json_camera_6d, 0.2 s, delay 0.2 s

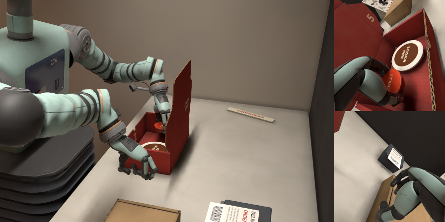R -71 161 913, -1 90 44, 90 20 -39, 24, tips 13 14 91, 14 64 91, 5 36 62. L -14 55 1275, 2 92 39, -42 -34 84, 42, tips 12 -11 104, 18 -66 105, 3 -65 105. Base. Camera 1467, 0 -90 -44
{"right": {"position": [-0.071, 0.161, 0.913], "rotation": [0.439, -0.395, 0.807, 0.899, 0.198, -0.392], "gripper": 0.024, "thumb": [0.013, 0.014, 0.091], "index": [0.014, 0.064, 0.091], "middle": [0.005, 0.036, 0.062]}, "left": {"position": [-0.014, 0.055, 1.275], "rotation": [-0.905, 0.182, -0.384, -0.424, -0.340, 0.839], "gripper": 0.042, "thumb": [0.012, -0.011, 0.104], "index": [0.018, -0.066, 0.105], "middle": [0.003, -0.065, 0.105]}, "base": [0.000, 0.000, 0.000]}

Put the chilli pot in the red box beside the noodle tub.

{"right": {"position": [-0.071, 0.161, 0.913], "rotation": [0.439, -0.394, 0.807, 0.899, 0.197, -0.392], "gripper": 0.024, "thumb": [0.014, 0.014, 0.091], "index": [0.014, 0.064, 0.091], "middle": [0.005, 0.037, 0.063]}, "left": {"position": [-0.014, 0.089, 1.292], "rotation": [-0.905, 0.184, -0.384, -0.425, -0.341, 0.839], "gripper": 0.028, "thumb": [0.013, -0.022, 0.103], "index": [0.018, -0.055, 0.104], "middle": [0.003, -0.062, 0.105]}, "base": [0.000, 0.000, 0.000]}
